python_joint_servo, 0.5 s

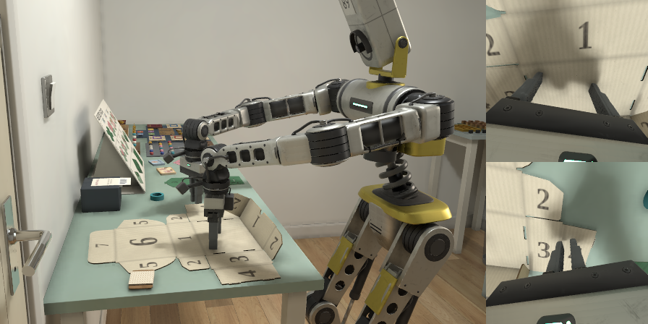R joints 73 29 -79 72 76 -88 21, 534 -174 41, -1 1 -100, 36 -93 -1, 14. L joints 82 12 -99 62 88 -76 32, 531 55 15, 0 0 -100, -33 -94 0, 90. Torso joints 404. Base. Camera 799 1144 497, -29 -93 -25, -96 29 3
right.servo_j([1.282, 0.513, -1.385, 1.256, 1.331, -1.533, 0.359])
right.gripper.move(0.014)
left.servo_j([1.424, 0.201, -1.736, 1.083, 1.533, -1.329, 0.563])
left.gripper.move(0.090)
torso.move(0.404)
base.move(0.000, 0.000, 0.000)

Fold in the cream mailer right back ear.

right.servo_j([1.301, 0.341, -1.352, 0.863, 1.298, -1.504, 0.522])
left.servo_j([1.399, 0.193, -1.745, 1.058, 1.529, -1.312, 0.549])
torso.move(0.403)
